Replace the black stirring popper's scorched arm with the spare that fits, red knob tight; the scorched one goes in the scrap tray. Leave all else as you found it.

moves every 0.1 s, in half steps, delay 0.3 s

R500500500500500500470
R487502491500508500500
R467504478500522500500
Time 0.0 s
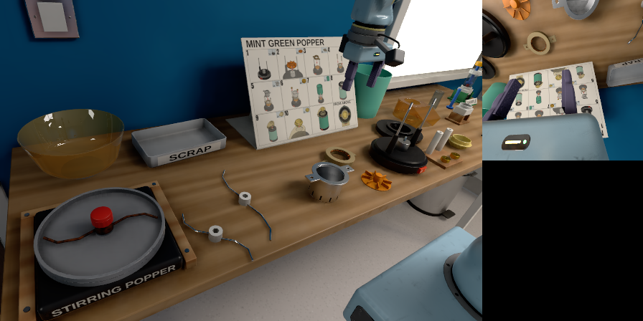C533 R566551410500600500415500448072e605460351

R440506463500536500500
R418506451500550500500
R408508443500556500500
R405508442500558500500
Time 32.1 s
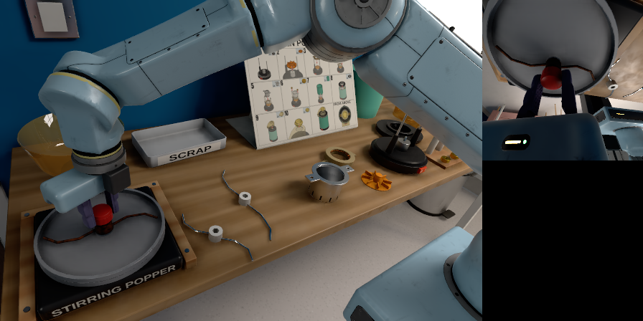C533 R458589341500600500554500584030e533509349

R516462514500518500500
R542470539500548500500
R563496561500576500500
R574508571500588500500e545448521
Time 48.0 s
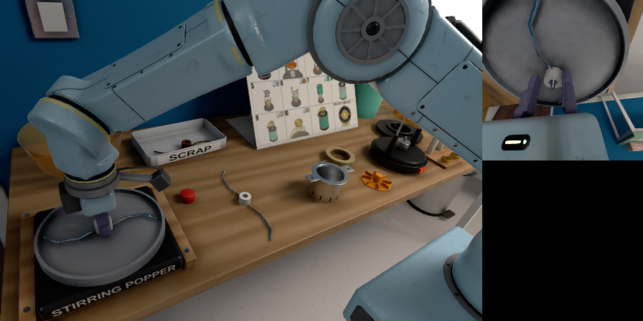C533 R457595335500600500550500413041e530508331

R502480496
R507458496500498500500
R525448517500486500500e528454506
R545454547500472500500e539444527
R563478571498460501500e546446549
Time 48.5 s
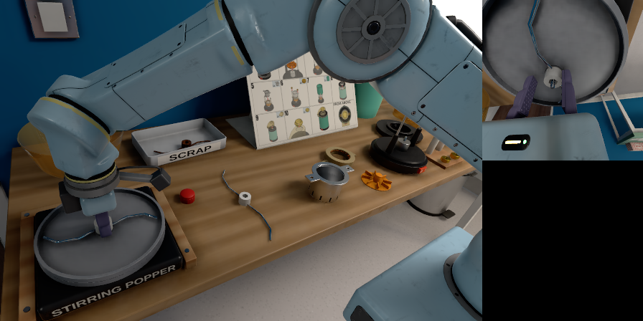C533 R457592335500600500550500414042e531505331

R573504584498452501500
R576516589500450500500
R575518587500452500500
R571524585500452500500
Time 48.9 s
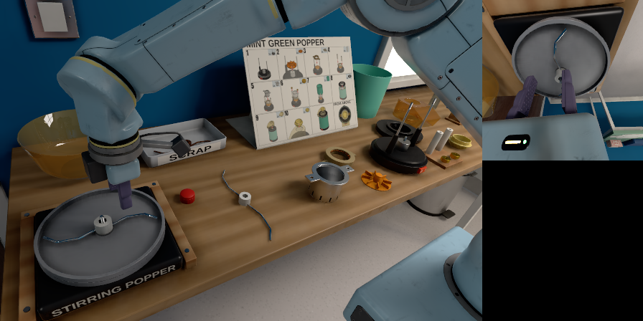C533 R466585344499600500566500424042e538496336

R562528577499458498500
R544532553499472498500
R527536530500484500500
R510530512500492500500
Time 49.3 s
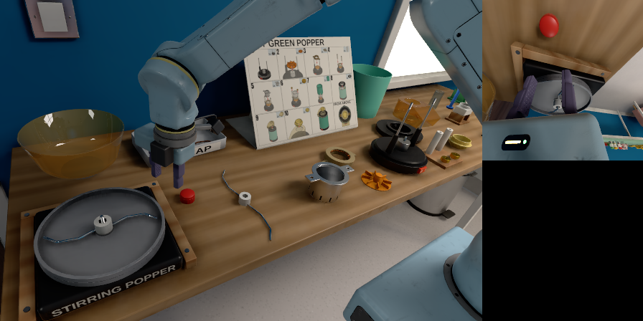C533 R482589363499600500589501454042e547490351

R502520503
R500510500
hold
R500500500
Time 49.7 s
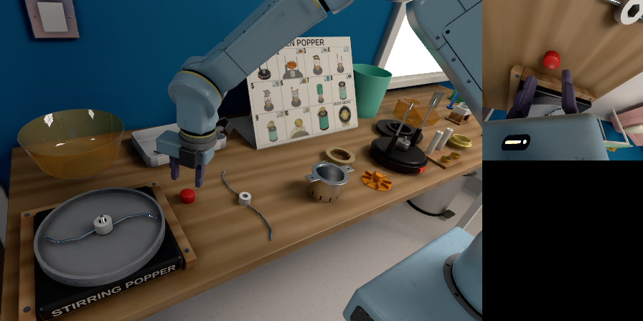C533 R489596371500600499595500468042e549492358

hold
R500504500
R500528500
R497552499
R496550500
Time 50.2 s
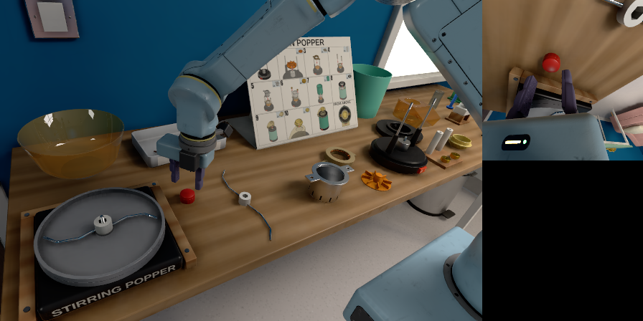C533 R489598371500600500595500468042e549493359

R494532502
R494516502
hold
hold
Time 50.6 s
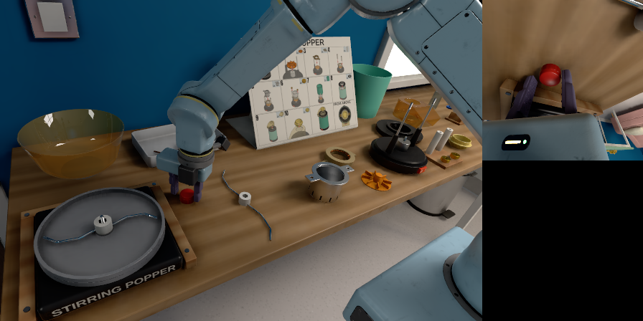C533 R488607371500600499595500468042e545499360

R500498500500500500460
R500500500500500500460
R500500500500500500460
hold
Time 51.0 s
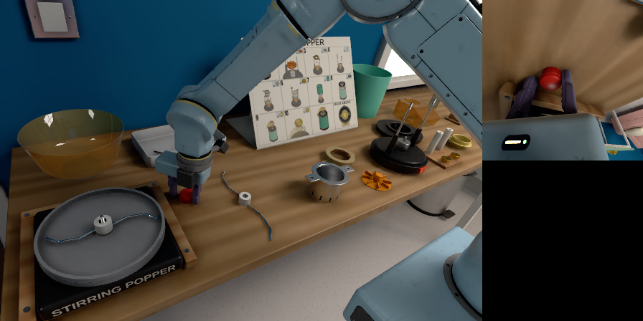C533 R488608371500600499595500468040e544499360

hold
hold
hold
hold
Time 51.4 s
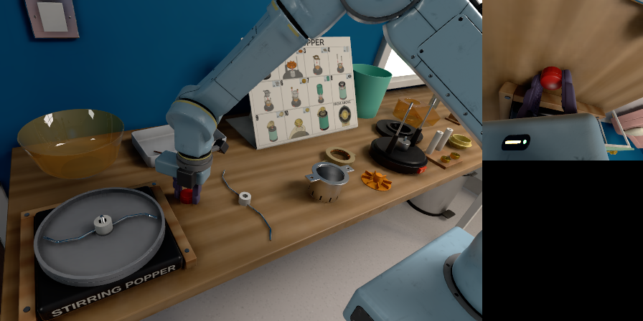C533 R488608371500600499595500468030e544499360

R500470500
R500436500
R500408500
R496398498500496500500
R479408478500472500500
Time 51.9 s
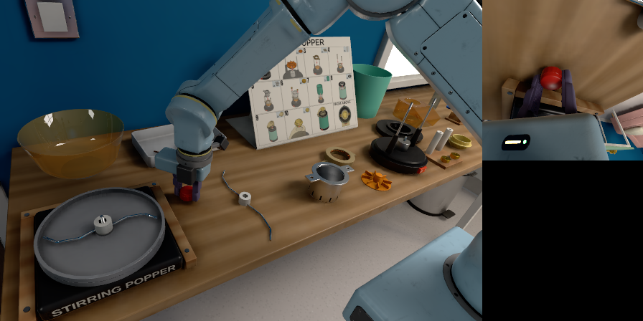C533 R488601371500600500595500468030e547495359

R457430456500442500500
R439462439502420499500e477512479
R431486430500408500500e460530478
R422498424500404500500
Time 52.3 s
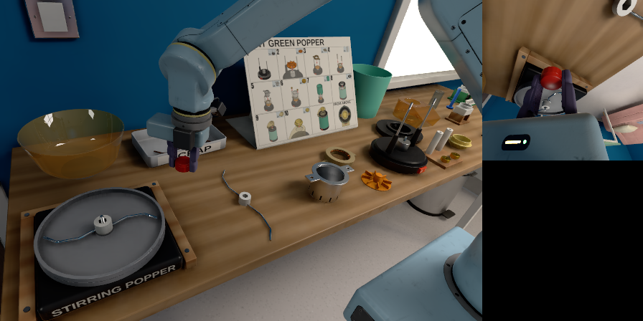C533 R485583368499600500598500482030e552488357

R422502427500406500500
R432504435498416501500
R444504446498432501500
R462510463500452500500
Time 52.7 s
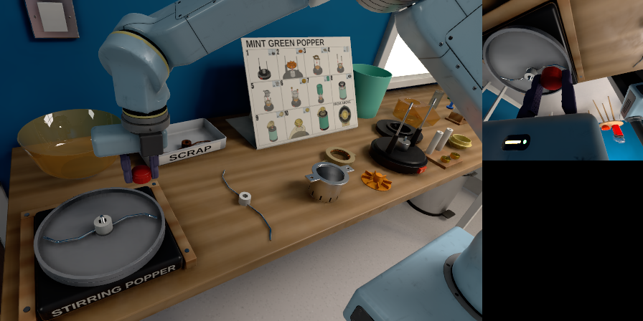C533 R469580353500600500587500549030e545494352

R476516477500472500500
R489518490500488500500
R496514498500496500500
R500508500
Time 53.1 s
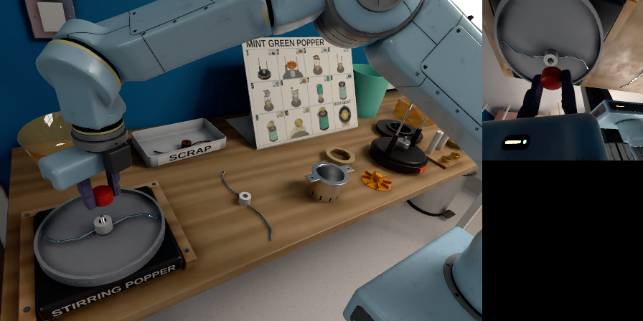C533 R458582342500600500557500582030e536504348

hold
hold
hold
R502508499
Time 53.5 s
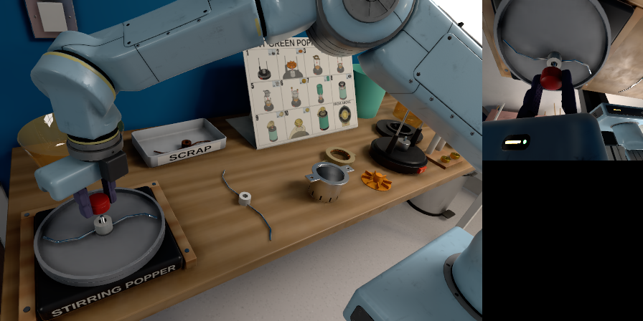C533 R457584342500600500554500584030e534507348

R502518499
R502524499
R500524500
R500522500
R500518500
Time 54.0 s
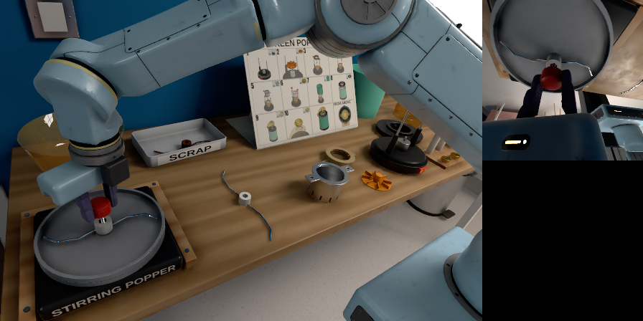C533 R458587341500600500554500584030e534508348

R500508500
hold
hold
R502504499500516500500
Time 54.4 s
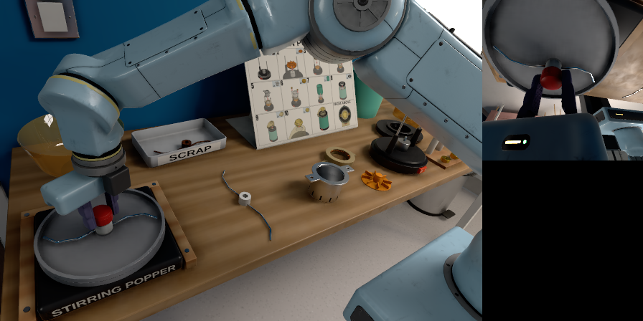C533 R458590341500600500554500584030e533509348

R502504496500534500500
R504504495500552500500
R505506492500568500500
R505506490500586500500
R504506488500598500500
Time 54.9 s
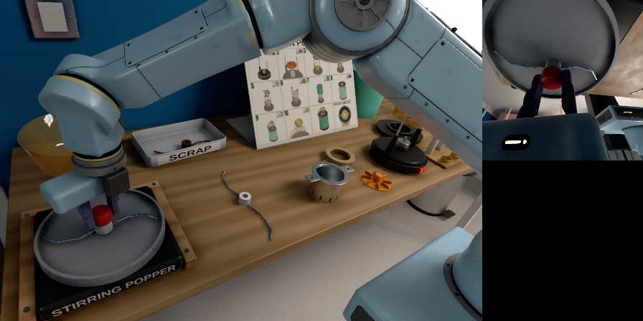C533 R458590341500600500564500577030e533509347

R501506487500604500500
R499506487501608502500
R496506486501608502500
R494506487502610499500
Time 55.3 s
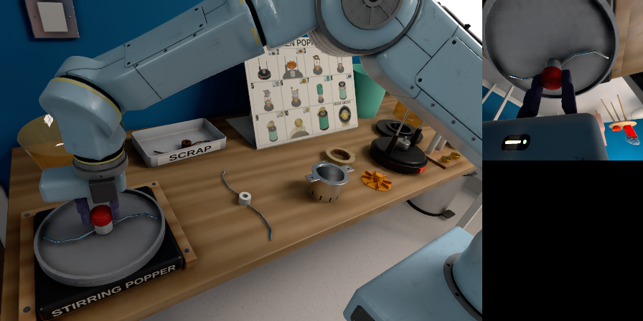C533 R459590339500600500599500517030e533506342

R491506489502610499500
R489506490502614499500
R487506494502614499500
R486506497502616499500
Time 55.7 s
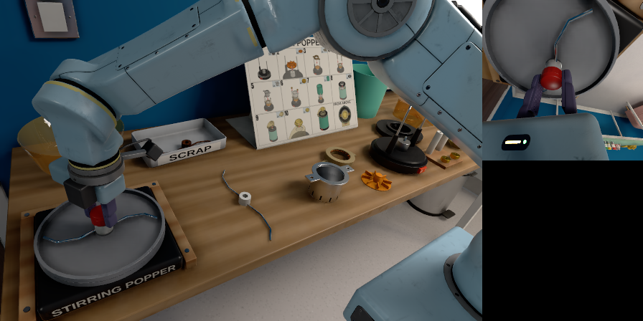C533 R458590336500600500586500449030e532505336

R486506500502616499500
R485506503502614499500
R486506504502616499500
R488506508502614499500
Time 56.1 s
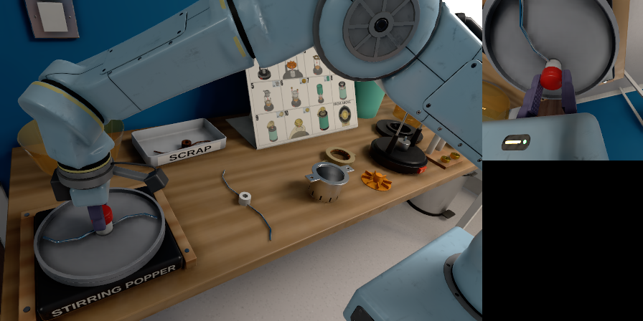C533 R456590334500600500518500402030e530507329

R489506509502612499500
R493506512502614499500e489522469
R494506513502616499500
R499506513502614499500
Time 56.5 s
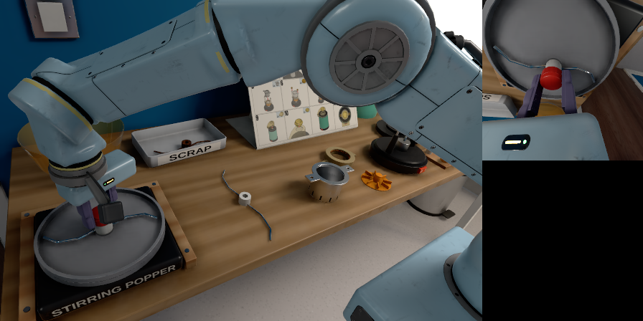C533 R453590335500600499438499422030e528511323

R501506513502616499500
R503506512502616499500
R507506510500614500500
R508506509500616500500
